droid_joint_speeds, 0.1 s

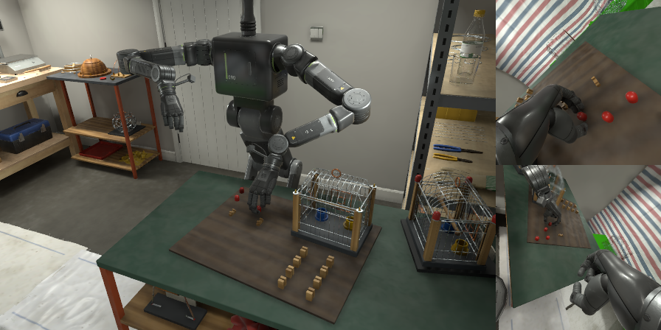R joints 88 47 -90 122 -109 56 -152, 399 -69 224, 0 0 -100, 61 79 0, 4, tips 17 33 106, 18 61 108, 6 43 74, -10 40 66, -22 39 59. L joints 44 64 -75 110 25 -49 65, 443 298 24, 3 0 -100, -100 2 -3, 28, tips 15 -26 124, 24 -68 125, 6 -68 125, -10 -40 66, -21 -39 59. Torso joints 390. Base. Camera 1352 854 757, -74 -48 -47, -53 85 -4

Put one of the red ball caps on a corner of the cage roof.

[0.00, 0.00, 0.00, 0.00, 0.00, 0.00, 0.00, 0.96, 0.000, 0.000, 0.000, 0.000, 0.000, 0.000, 0.000, 0.000, 0.000, 0.000, 0.000, 0.000, 0.000, 0.000, 0.000, 0.00, 0.00, 0.00, 0.00, 0.00, 0.00, 0.00, 0.72, 0.000, -0.012, 0.000, 0.000, 0.011, 0.000, 0.000, 0.010, 0.000, 0.000, 0.000, 0.000, 0.000, 0.000, 0.000, 0.000, 0.000, 0.000, 0.00]
